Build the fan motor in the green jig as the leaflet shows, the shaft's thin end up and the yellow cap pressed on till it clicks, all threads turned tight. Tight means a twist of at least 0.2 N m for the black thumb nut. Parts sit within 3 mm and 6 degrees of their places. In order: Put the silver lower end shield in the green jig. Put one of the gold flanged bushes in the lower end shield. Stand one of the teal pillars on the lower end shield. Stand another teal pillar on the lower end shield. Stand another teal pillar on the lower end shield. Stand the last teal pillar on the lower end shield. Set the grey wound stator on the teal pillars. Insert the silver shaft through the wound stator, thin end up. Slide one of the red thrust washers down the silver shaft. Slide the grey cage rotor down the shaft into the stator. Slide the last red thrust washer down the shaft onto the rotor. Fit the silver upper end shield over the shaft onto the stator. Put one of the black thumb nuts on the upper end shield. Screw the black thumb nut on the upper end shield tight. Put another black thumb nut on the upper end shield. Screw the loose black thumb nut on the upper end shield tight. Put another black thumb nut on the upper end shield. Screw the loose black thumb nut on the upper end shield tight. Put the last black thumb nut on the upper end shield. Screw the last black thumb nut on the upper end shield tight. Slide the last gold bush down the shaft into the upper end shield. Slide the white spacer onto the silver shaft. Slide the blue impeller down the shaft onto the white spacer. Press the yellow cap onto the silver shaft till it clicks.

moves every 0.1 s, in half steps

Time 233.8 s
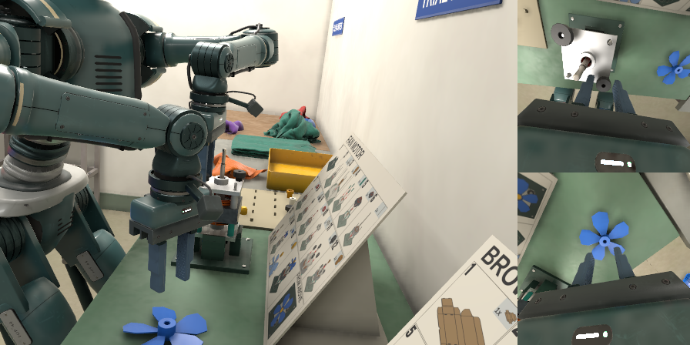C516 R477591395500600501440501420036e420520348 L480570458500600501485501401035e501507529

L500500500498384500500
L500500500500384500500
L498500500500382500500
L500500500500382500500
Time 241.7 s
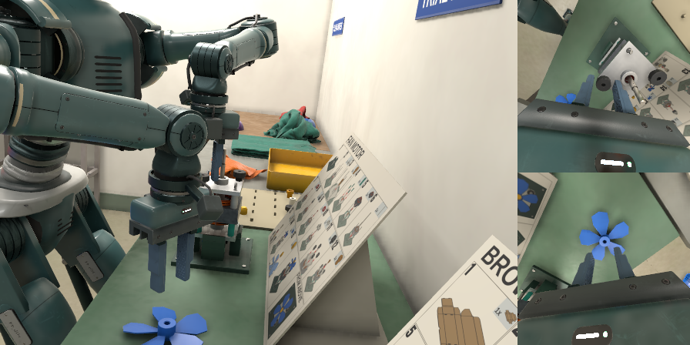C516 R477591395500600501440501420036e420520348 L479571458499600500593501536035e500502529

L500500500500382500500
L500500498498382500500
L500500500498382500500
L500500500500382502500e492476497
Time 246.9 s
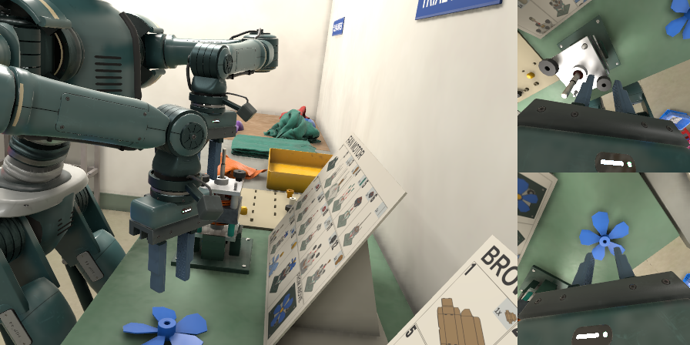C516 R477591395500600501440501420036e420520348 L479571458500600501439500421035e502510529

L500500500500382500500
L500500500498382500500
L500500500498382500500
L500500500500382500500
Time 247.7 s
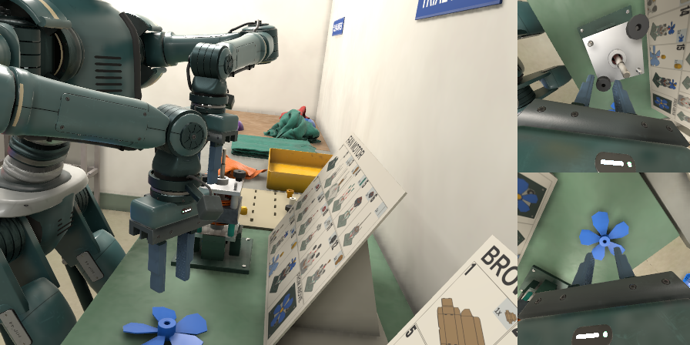C516 R477591395500600501440501420036e420520348 L479571458500600501588501453035e501506529

L500500500498382500500
L500500500500382500500
L500500500500382502500e496480499
L500500500500382500500
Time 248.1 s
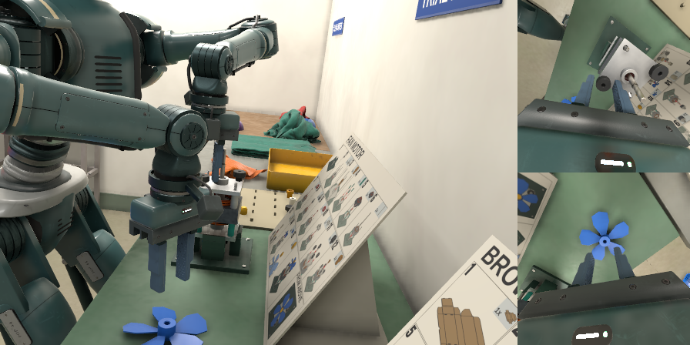C516 R477591395500600501440501420036e420520348 L479571458499600500593501537035e500503529

L500498500500382500500
L500500500500382500500
L500500498498382500500
L500500500500382500500
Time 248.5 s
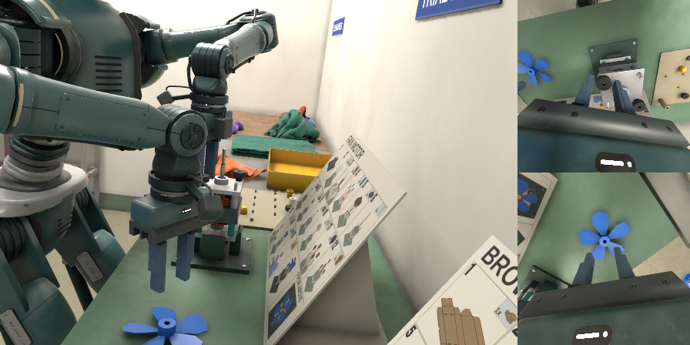C516 R477591395500600501440501420036e420520348 L480571458499600500533501595035e500499529

L498500500500382500500
L500500500500380500500
L500498500500382500500e492474497
L500500500500386500465
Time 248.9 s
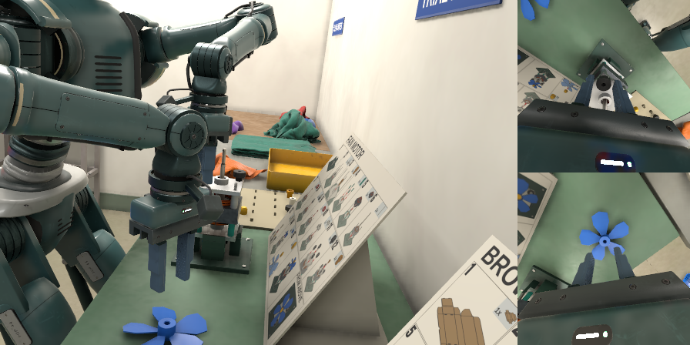C516 R477591395500600501440501420036e420520348 L479571458500600500449500586035e498495528

L500500500500420500500
L500500500500466500500
hold
L500500500500504500500
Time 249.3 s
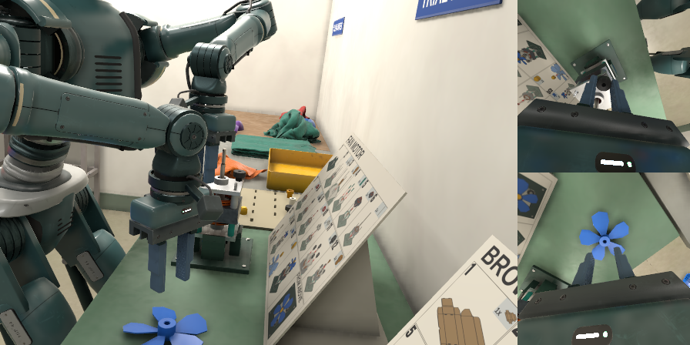C516 R477591395500600501440501420036e420520348 L479571458500600500429500570025e498493527

L500500500500540500500
L500500500500584500500
L500500500500610500500
L500500500500618500500
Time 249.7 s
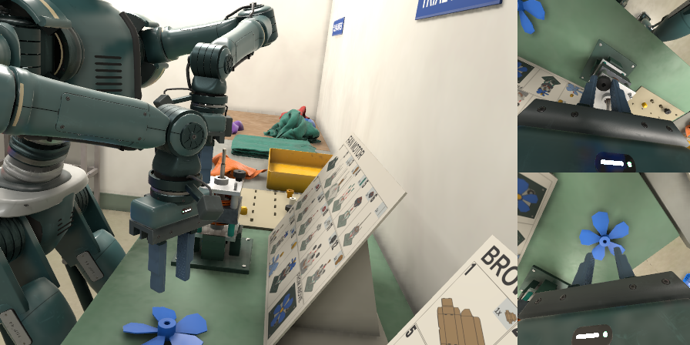C516 R477591395500600501440501420036e420520348 L479571458500600500483500599025e499496528

L500500500500618500500
L500500500500618500500
L500500500500618500500
L500500500500618500500
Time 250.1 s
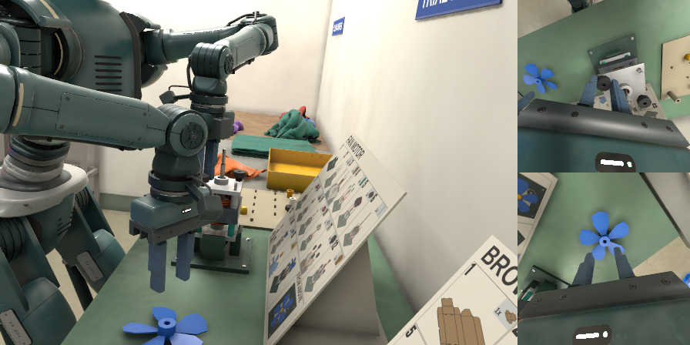C516 R477591395500600501440501420036e420520348 L479571458499600500556501583025e500501529

L500500500500618500500
L500500500500618500500
L500500500500618498500
L500500500500618498500
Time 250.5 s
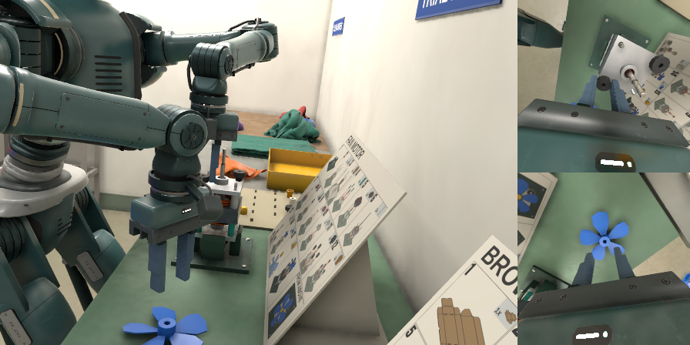C516 R477591395500600501440501420036e420520348 L479571458499600500600501501025e501504529

L500500500500618498500e502506502
L500500500500618498500
L502500500500620498500
L502500500500618500500
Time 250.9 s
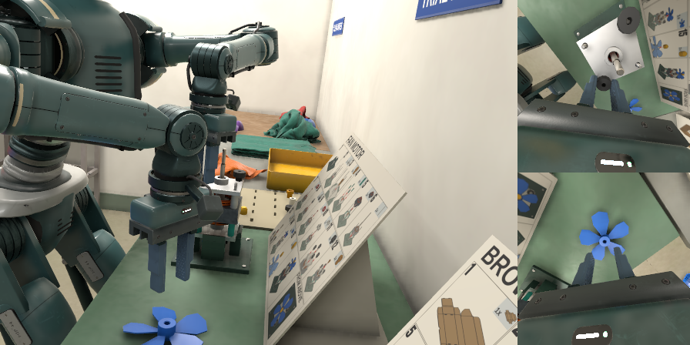C516 R477591395500600501440501420036e420520348 L479571458499600500573501432025e501507529

L502500500500618500500
L502500500500618498500
L502500500500620498500
L502500500500618500500
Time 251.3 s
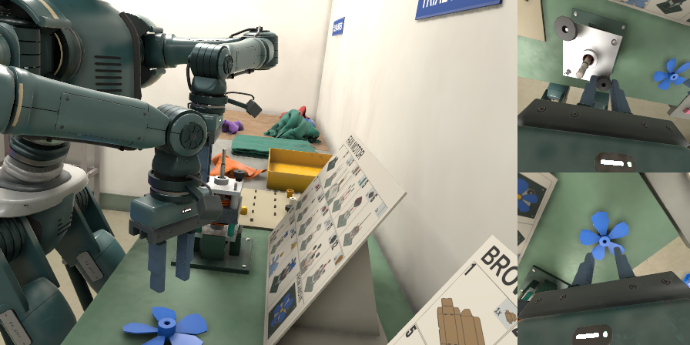C516 R477591395500600501440501420036e420520348 L479571458500600500484500401025e502509530

L502500500500618500500
L502500500500618500500
L502500500500618498500
L502500500500618498500e500500500
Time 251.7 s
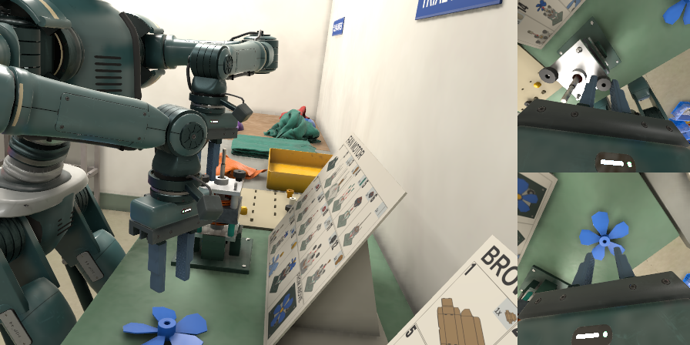C516 R477591395500600501440501420036e420520348 L479571458500600500415500448025e502511530

L502500500500618500500
L502500500500616498500
L500500500500580498500
L500500500500534500500
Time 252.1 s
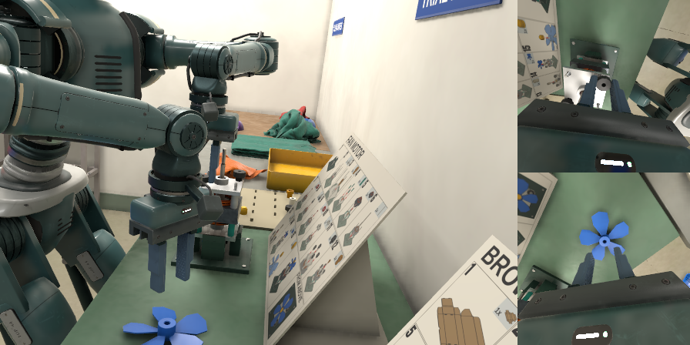C516 R477591395500600501440501420036e420520348 L479571458499600500401499510025e502512530

hold
hold
L502500500500500500510
L502500500500500498509
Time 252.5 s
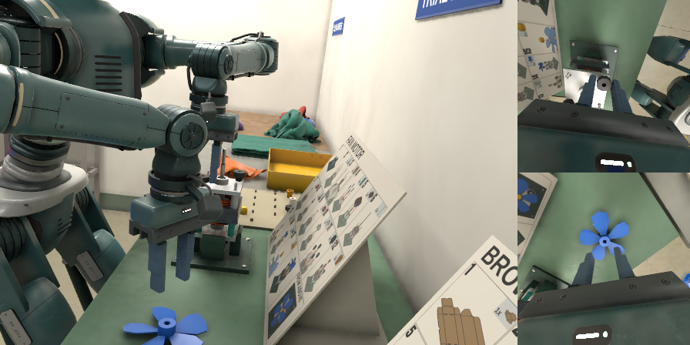C516 R477591395500600501440501420036e420520348 L479571458499600500401499514028e502512530

L500500500
L498500500500500500500
L500500500500496500500
L500500500500460500500
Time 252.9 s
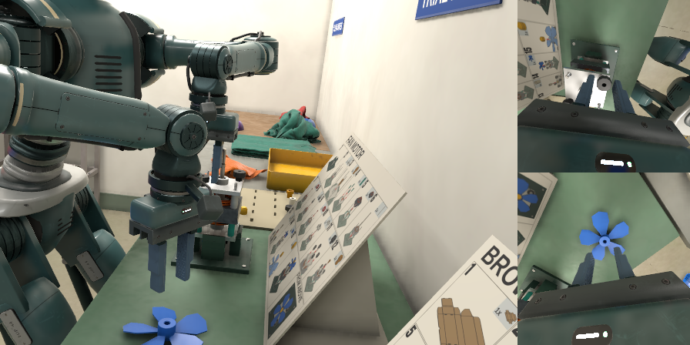C516 R477591395500600501440501420036e420520348 L480571458500600500400500510034e502512530

L500500500500416500500
L500500500500390502500
L500500500500382500500
L500500500500382500500e498488498
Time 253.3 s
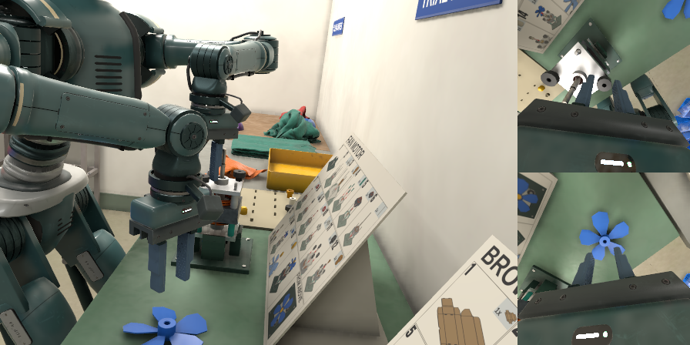C516 R477591395500600501440501420036e420520348 L480571458500600501424500436034e502511530

L498500500498382500500
L500500500498382500500
L500500500500382500500
L500500500500382502500
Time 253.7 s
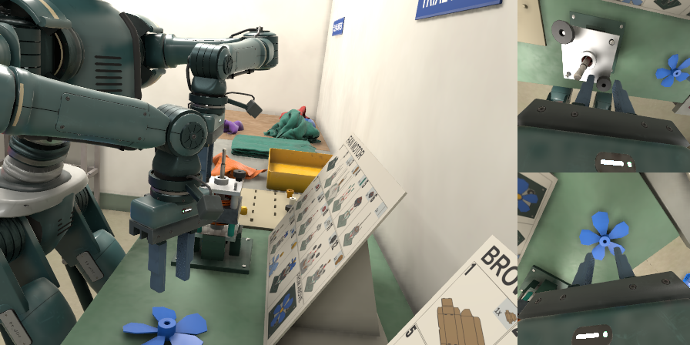C516 R477591395500600501440501420036e420520348 L479571458500600501500501400034e502509529

L500500500500382500500e498484500
L500500500500382500500
L500500500500382500500
L500500500498382500500
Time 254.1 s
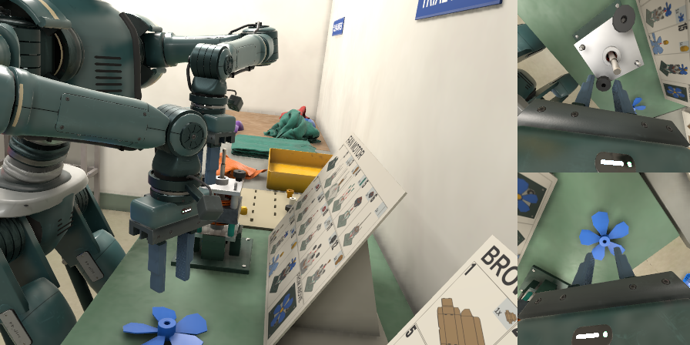C516 R477591395500600501440501420036e420520348 L480571458499600501576501435034e501507529

L500500500498382500500
L500500500500382500500
L500500500500382502500e496482497
L500500500500382500500
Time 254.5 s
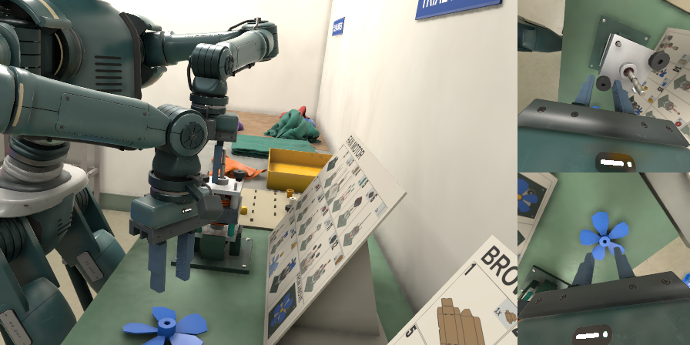C516 R477591395500600501440501420036e420520348 L480571458499600500599501516034e501504529

L500500500500382500500
L498500500500382500500
L500498500500382500500
L500500500500382500500
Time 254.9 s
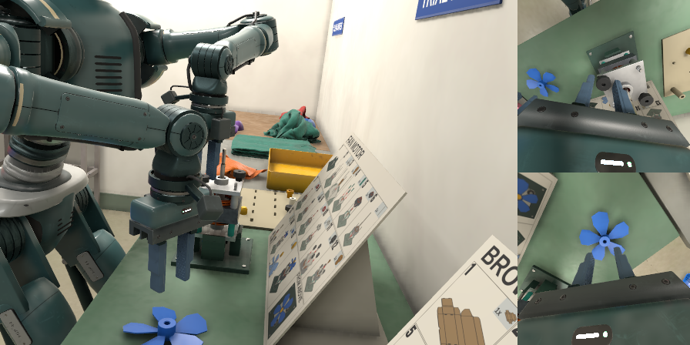C516 R477591395500600501440501420036e420520348 L479571458499600500552500585034e500501529

L500500500500382500500
L500500500500382500500
L500500500498382500500e492474497
L500500500500382500500
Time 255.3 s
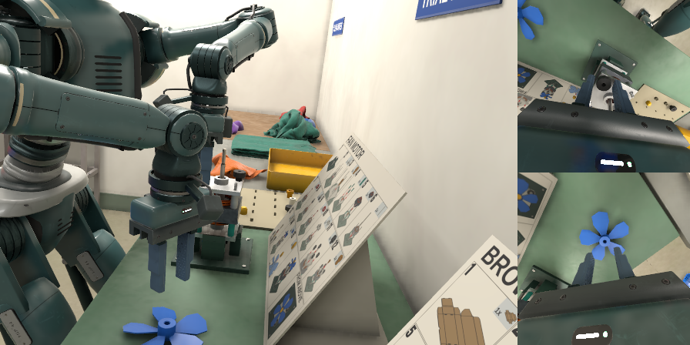C516 R477591395500600501440501420036e420520348 L479571458499600500479500598034e499497528

L500498500500384500466
L500500500500420500500
L500500500500466500500
hold
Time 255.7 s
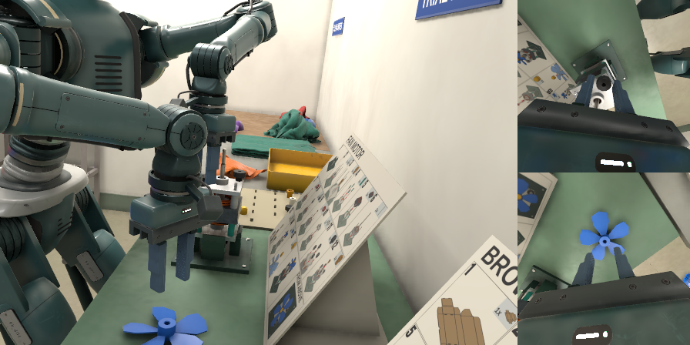C516 R477591395500600501440501420036e420520348 L479571458500600500429500571034e498494528

hold
hold
hold
hold
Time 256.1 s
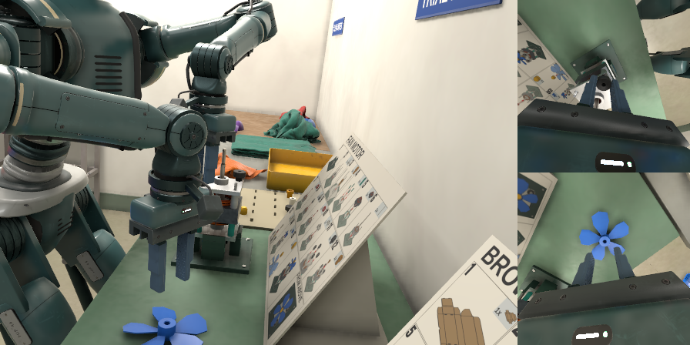C516 R477591395500600501440501420036e420520348 L479571458500600500429500570025e498494528

L500500500500504500500
L500500500500540500500
L500500500500584500500
L500500500500612500500
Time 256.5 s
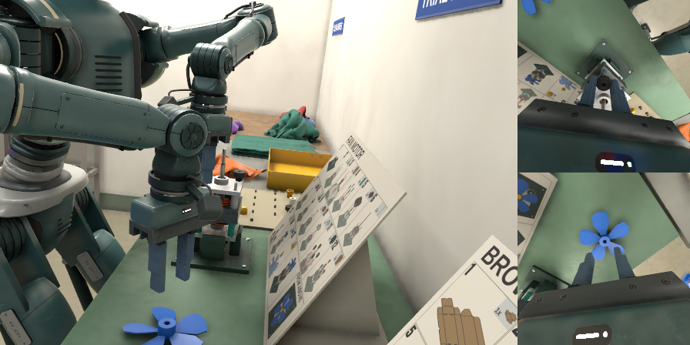C516 R477591395500600501440501420036e420520348 L479571458500600500463500593025e499495528

L500500500500618500500
L500500500500618500500
L500500500500618500500
L500500500500618500500
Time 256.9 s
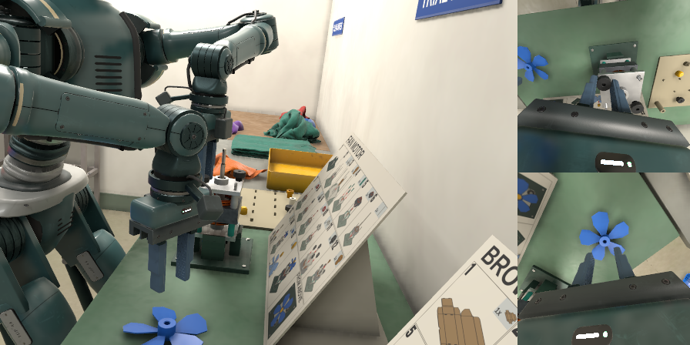C516 R477591395500600501440501420036e420520348 L479571458499600500537500593025e500500529

L500500500500618500500
L500500500500618500500
L500500500500618500500
L500500500500620500500
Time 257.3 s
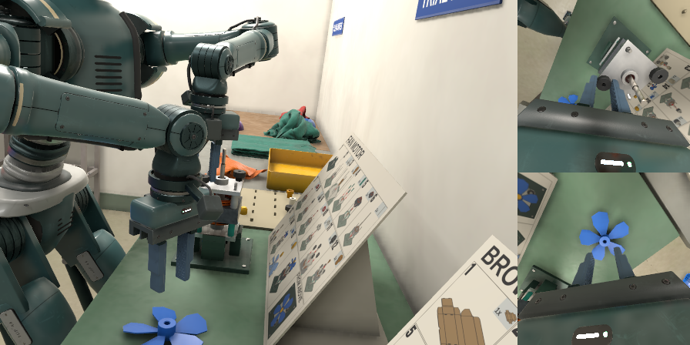C516 R477591395500600501440501420036e420520348 L479571458499600500595501532025e501504529

L500500500500620498500
L500500500500620498500e500506498
L500500500500618500500
L502500500500618500500
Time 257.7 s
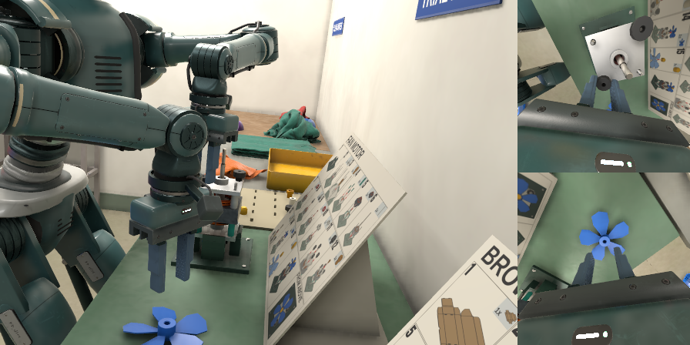C516 R477591395500600501440501420036e420520348 L479571458499600500579501439025e501506529

L502500500500618498500
L502502500500618498500
L502502500500618500500
L502502500500618500500
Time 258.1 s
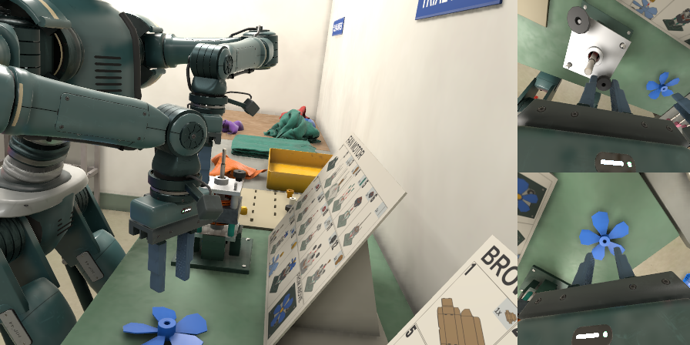C516 R477591395500600501440501420036e420520348 L479571458499600500505500400025e501509529

L502502500500618500500
L502502500500612500500
L502502500500602500500
L502502500500598498500
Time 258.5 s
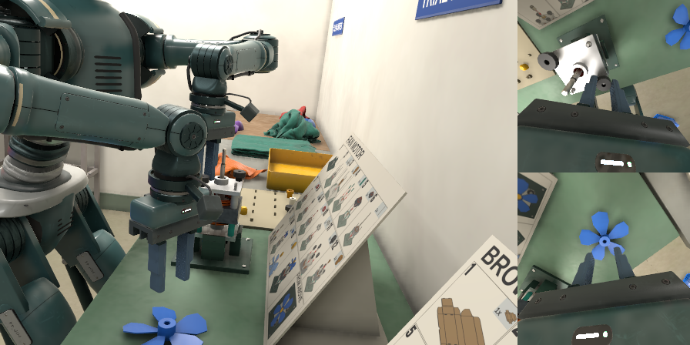C516 R477591395500600501440501420036e420520348 L480571458499600500433500425025e502511530

L500502500500596498500e500498500
L500502502502584500500
L500500502502568500500
L500500502500552500500
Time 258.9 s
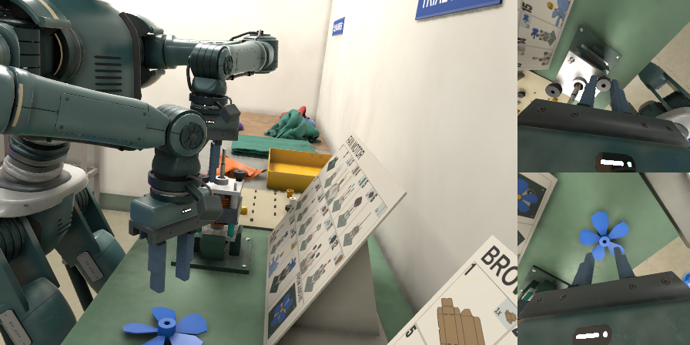C516 R477591395500600501440501420036e420520348 L479571458499600500404500472025e502511530

L502500502500538500500
L502500500500524500500
L502500500
hold
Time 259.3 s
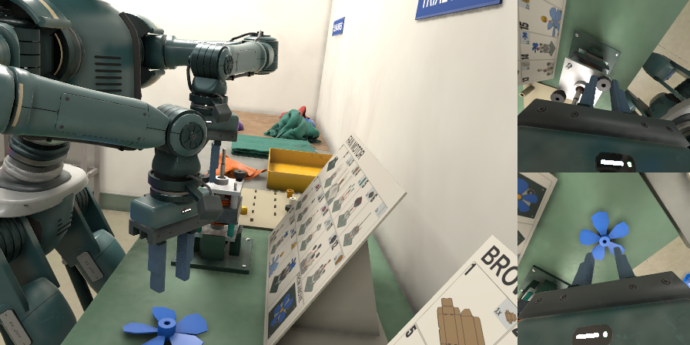C516 R477591395500600501440501420036e420520348 L479571458499600500401499486025e502512530

hold
L502500500500500498510
hold
hold
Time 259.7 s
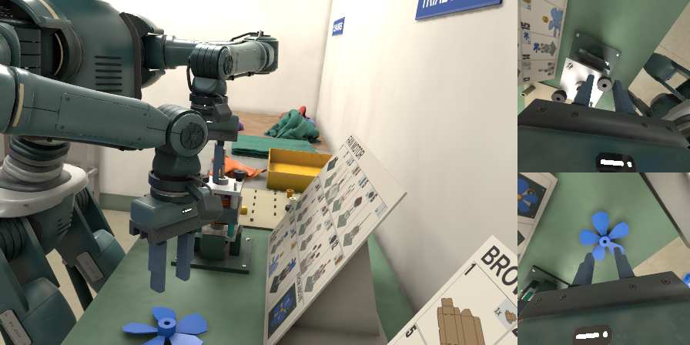C516 R477591395500600501440501420036e420520348 L480571458500600500401500486035e502512530

hold
L498496500
L500482500
L495472505500498500500
L484474522500494500500
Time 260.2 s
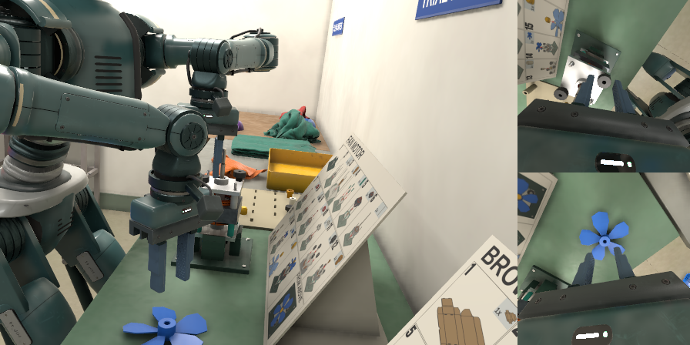C516 R477591395500600501440501420036e420520348 L479568458500600500401500485035e502510530

L479480543500488500503
L485484566500482500500
L500488585500478502500
L516496596500476502500
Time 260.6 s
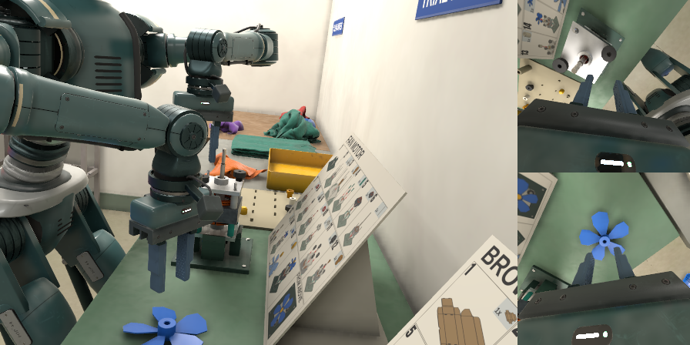C516 R477591395500600501440501420036e420520348 L476565469500600500403500476038e502508543

L528504600500474500500
L539512598502474500500e475506611
L545516595502474500500e466506606
L552520592502474500500
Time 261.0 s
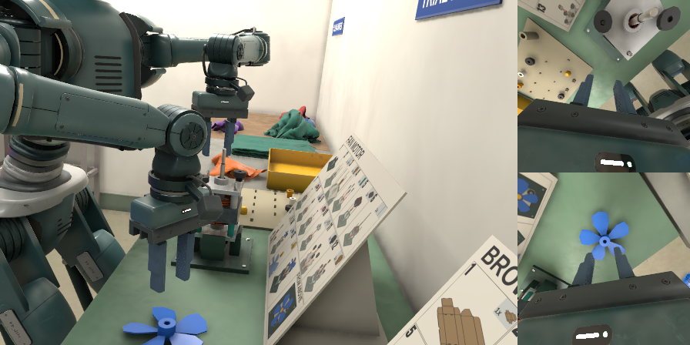C516 R477591395500600501440501420036e420520348 L484566492500600500410500456038e497509566

L556522588500476500500
L559526585500476500500
L564528582500474500500
L564532578502474500500
